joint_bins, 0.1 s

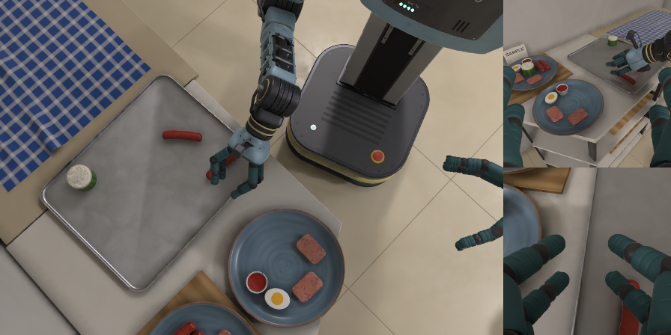R joints 1 16 -15 123 -9 -73 121, 538 -225 99, 79 -12 -60, -16 -99 -1, 34, tips 19 -25 131, 19 25 131, -19 24 131, -19 -24 131. L joints 12 39 12 132 -86 71 -117, 445 154 338, 47 -85 -25, -88 -47 -5, 112, tips 19 66 131, 19 -66 131, -19 -66 131, -19 66 131. Torso joints 635. Base. Camera 697 -99 1104, -20 -9 -97, -43 90 0

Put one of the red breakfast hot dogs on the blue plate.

120 127 130 134 119 124 135 77 128 128 128 128 128 128 128 128 128 128 128 128 128 128 128 128 128 128 128 255 128 128 128 128 128 128 128 128 128 128 128 128 128 128 128 128
